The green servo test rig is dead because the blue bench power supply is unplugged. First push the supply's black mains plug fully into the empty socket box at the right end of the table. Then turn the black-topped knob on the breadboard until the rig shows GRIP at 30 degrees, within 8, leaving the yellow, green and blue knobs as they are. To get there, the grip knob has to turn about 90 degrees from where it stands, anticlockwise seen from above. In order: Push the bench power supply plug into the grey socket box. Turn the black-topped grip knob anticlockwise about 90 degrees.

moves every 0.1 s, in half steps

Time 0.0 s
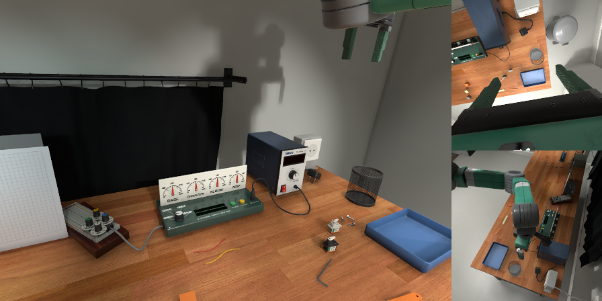C520 R587491416500600500590500544110e543468350

R500500500500500500492
R500512503501492499500e494498497
R499532507503480497484e489500491
R494558508501466496500e478502480
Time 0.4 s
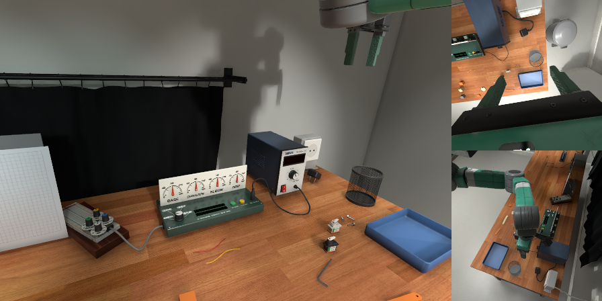C520 R587495417501600501586499552088e542468350

R494576511504454493487
R491596514504446493500e473510476
R493598515504444490487e476522476
R487598518504444490500e483538480
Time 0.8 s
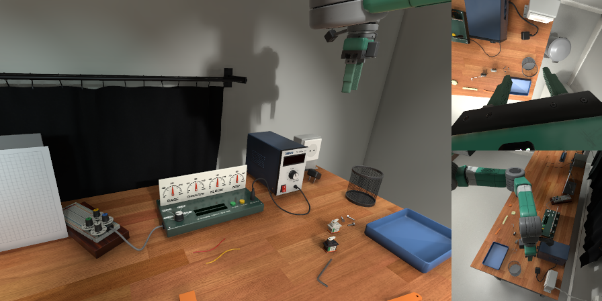C520 R585511420504600504565494576062e538470346

R489600517503444489487e490564482
R490602518502444490500e497562486
R487600521502444490500e500560486
R486600520500444489500e503560486
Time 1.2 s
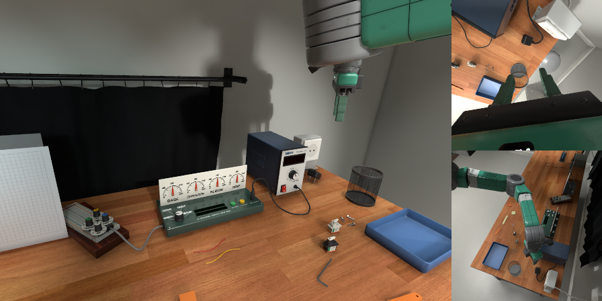C520 R583533424510599508526490596049e537482343

R484600521502444487500
R486598523502444487500
R486596523499446487500
R488594523499444487500e517552492
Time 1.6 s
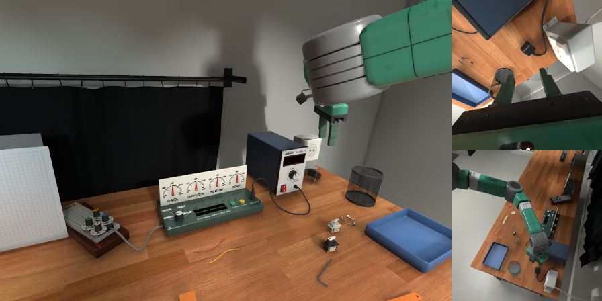C520 R580553428515598512487490599049e540495340

R488588523499444487500
R490584521497444486500
R491578520496446484500
R496564516497452486500
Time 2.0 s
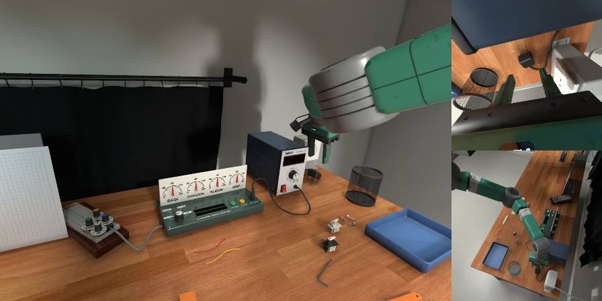C520 R578570432520597516450496586049e544505340

R498544510499462490500
R500524506500476494500
R500512503
Re497496500
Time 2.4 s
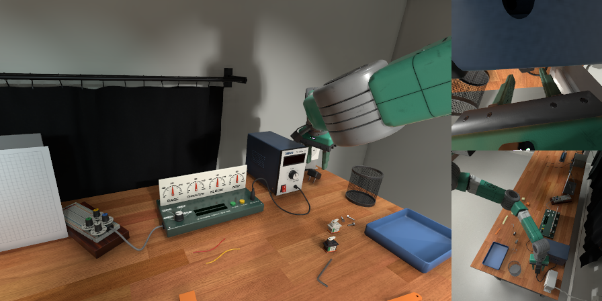C520 R578574433521596518438498578049e546509339

R500500500500500500500
hold
hold
R501508501
R501516504
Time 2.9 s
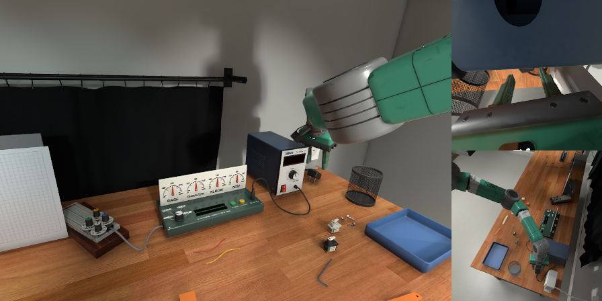C520 R578575433521596518438499578049e546508339

R504528504
R506532506501502501500
R506532503
R506524503
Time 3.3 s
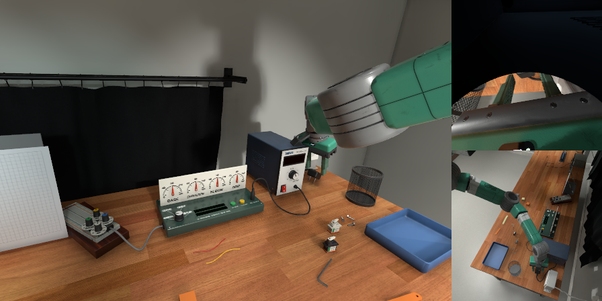C520 R579580434521596518439498579049e549510340

R501516501
R500508503
hold
hold
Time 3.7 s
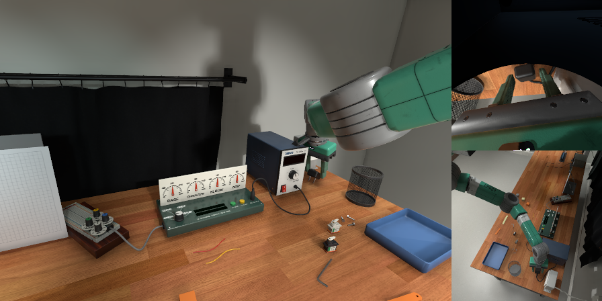C520 R580583435521596519439498579049e550511340

hold
R500500500500500500460
R500500500500500500460
R500500500500500500460
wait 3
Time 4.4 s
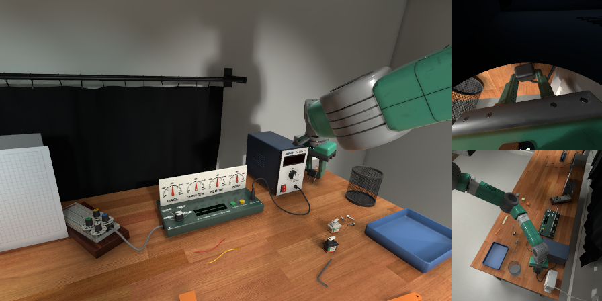C520 R580583435521596519439498579035e550511340

R501498499501510507500
R501494499503520514500
R501488501505532523500e494478511
R500486503507540530500
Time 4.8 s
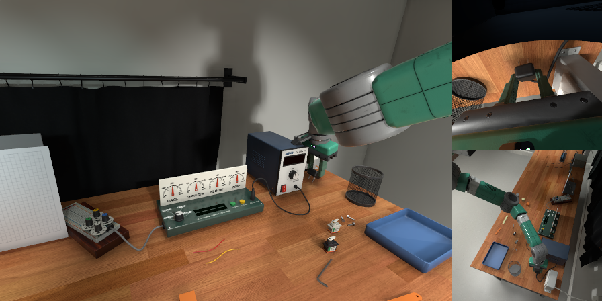C520 R580582435514597518449491586035e550509341

R500484503507544533500
R503486503507544533500
R501486507507544533500
R504488507507544533500e500474517
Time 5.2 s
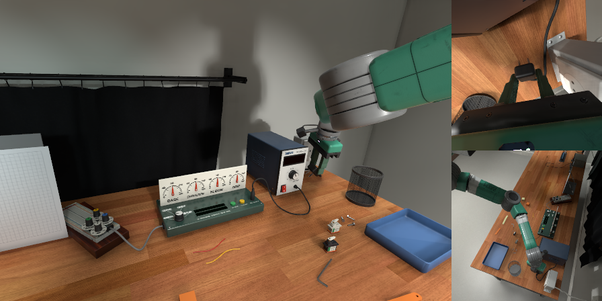C520 R580579435497598522481478596035e549505344

R504486507507544533500e498472516
R506488506507544533500e500474514
R507486507507546533500
R510486507508546534500
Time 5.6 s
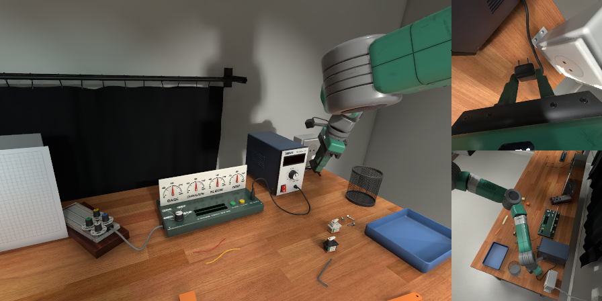C520 R580576437483594530517473595035e549499347

R510486507507544533500
R513486507507544533500
R513484510507546533500e500470514
R514484509508546534500
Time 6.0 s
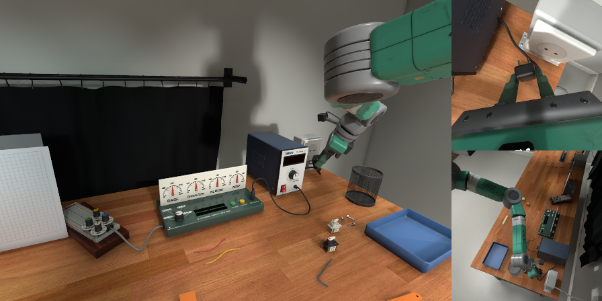C520 R582574438472587541552477583035e549495349

R514484509507544533500
R514484509507544533500
R513484510507546533500
R510486513507544530500e498472510
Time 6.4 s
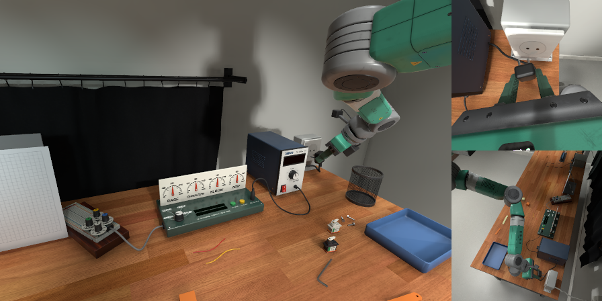C520 R584571440468578553576488564035e549490351

R506490514505536526500
R503494514504526518500
R503496509503514511500
R501498504503506503500
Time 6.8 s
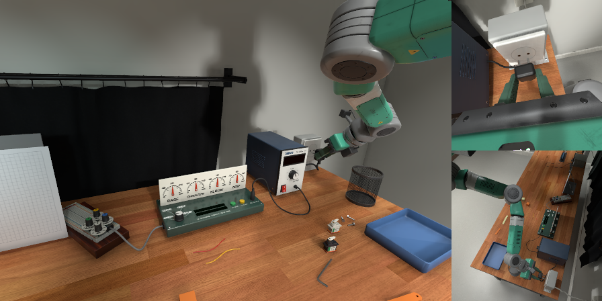C520 R585569443468571563589501545035e550487352

R501498501
hold
hold
hold
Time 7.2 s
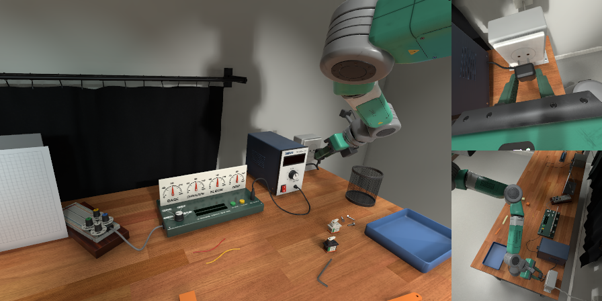C520 R585569443469570564590500544035e549487352

R503500503499504499500
R501498507497506497500
R500498508497506497500
R497498508
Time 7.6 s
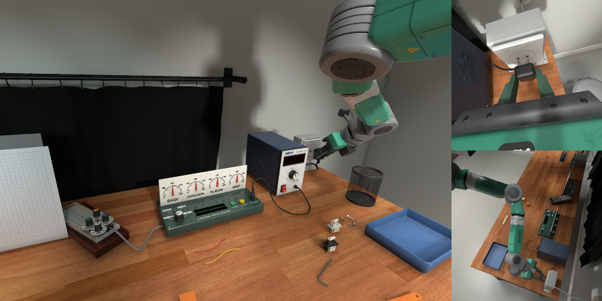C520 R585569444471572563591500541035e549486352

R497498511
R494498514
R494498517
R491500520
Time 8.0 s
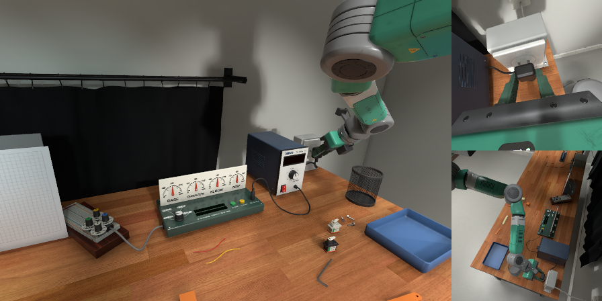C520 R584569446471572563591500541035e549486352

R491500520
R488498525e508496506
R490498524e508496506
R488496528e508498506
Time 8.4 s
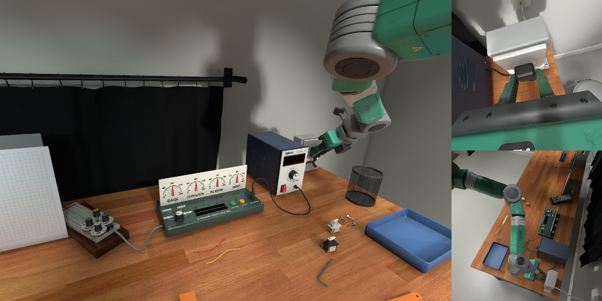C520 R583569448471572563591500541035e550486353

R487494530e507496507
R487494532e507500504
Re506502503
R490494524
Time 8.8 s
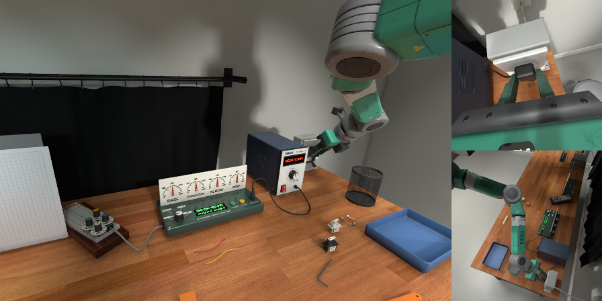C520 R582569449471573562591500542035e551485353

R496496516
R499498507
R501498501
R503500497
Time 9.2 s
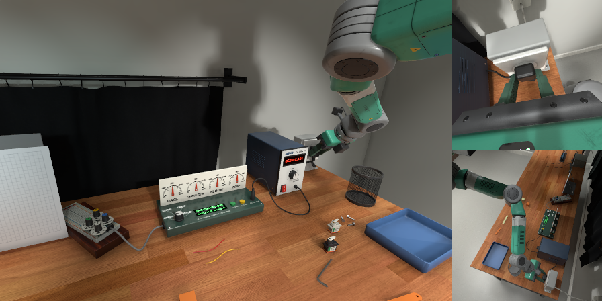C520 R582569449471572563591500542035e551486353

R504500496
hold
hold
R501500499500500500500
hold
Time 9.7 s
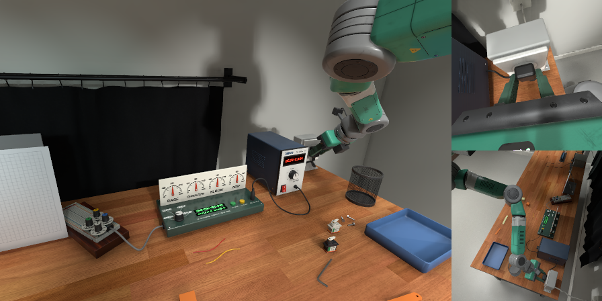C520 R582569449471572563591500541035e551486353

hold
hold
R500500500
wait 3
R500500500500500500513
hold
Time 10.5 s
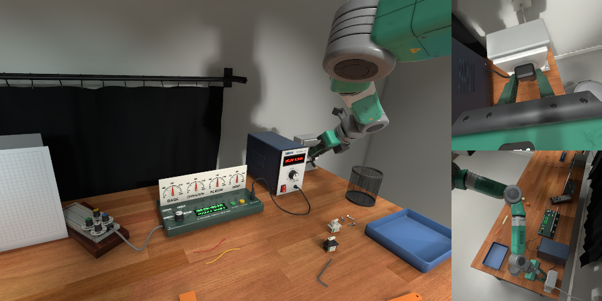C520 R582569449471572563591500541045e551486353

hold
R500500500
R501498496
R509490483
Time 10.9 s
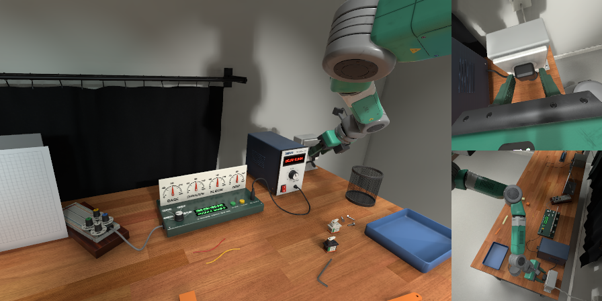C520 R583569448471572563591500541048e550486353

R516478465499502499500
R523462441493502499500e468468484
R520448421486502497500e456448478
R502440405479502493500e447438468
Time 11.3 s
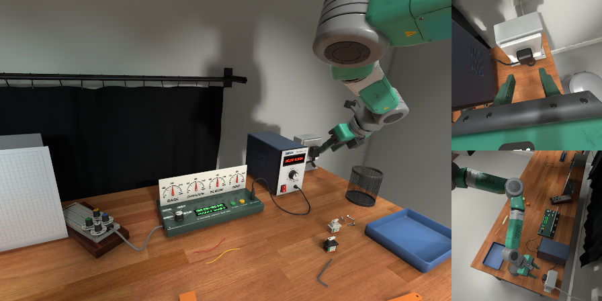C520 R587560436473576559592501540048e544481350

R478438398475504491500e431432450
R450442398472504491500e426430436
R429454405472504491497e427434426
R410462414472504491500
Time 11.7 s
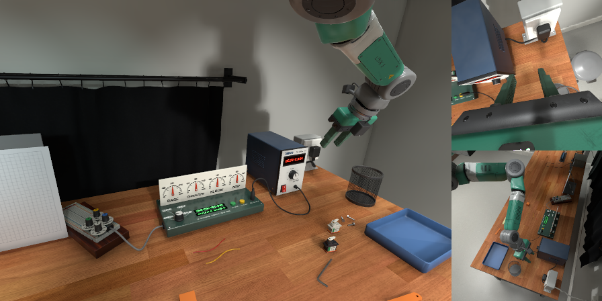C520 R576550416480587545593502537045e530467337

R399470423475504491496e439444409
R392476433476504493500e447450412
R386482438477504494495e456456412
R380486447479502493500e464464418
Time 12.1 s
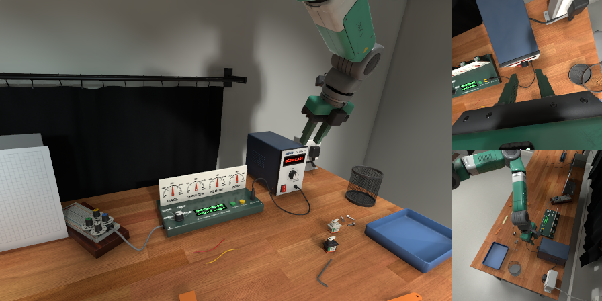C520 R554545402485594532594503534036e519457319

R380496449480502491495e472478426
R380492455480502491500
R377496458482504493495
R379500459482504493500e486504455
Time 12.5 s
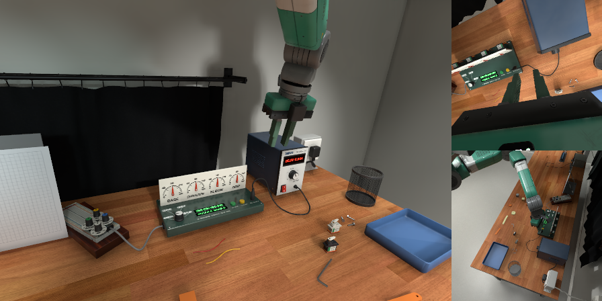C520 R530544393492598520595502531026e514454305

R377502458479504493497e490508467
R379502459479504493500e495508480
R384502459479504493500
R407500465482504493500
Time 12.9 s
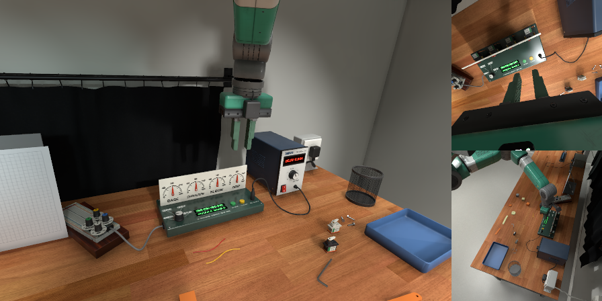C520 R506545385498600505596501529023e513457300

R432498474486502494500
R465500484492502497500
hold
R500500500499500501500
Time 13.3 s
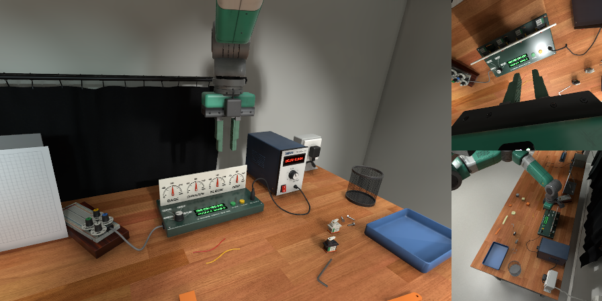C520 R500544382500600500596500527023e512459300

hold
hold
B500503500
B500512500
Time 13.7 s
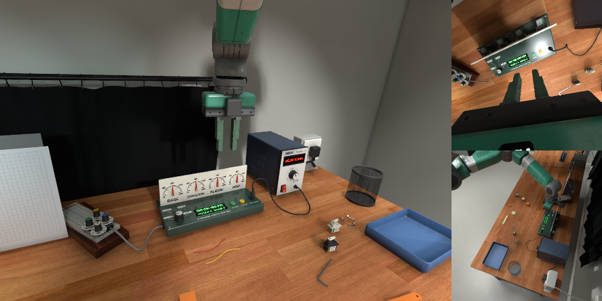C520 R500544382500600500596500528023e512459300

R497500500 B500525500
B500538500
B500548499
B500557499
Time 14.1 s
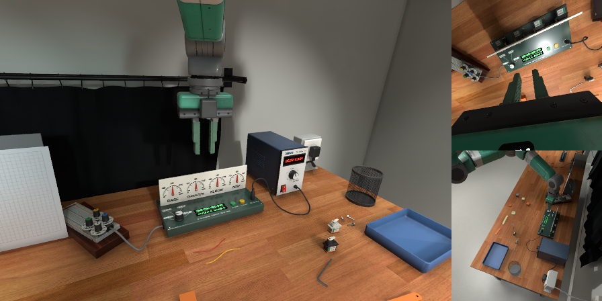C520 R485544375500600500596500528023e500459295

B500563499
B500568500
B500568500
B500566500
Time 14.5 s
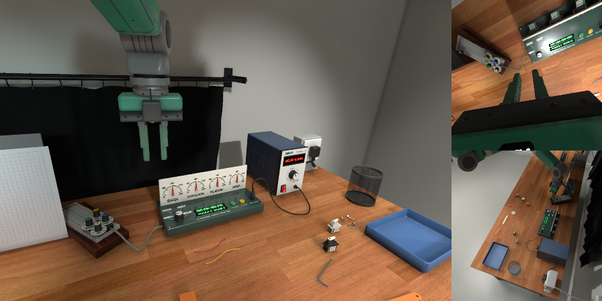C520 R460544363500600500596500527023e475459283

B500563499
B499556499
B499548500
B500538500
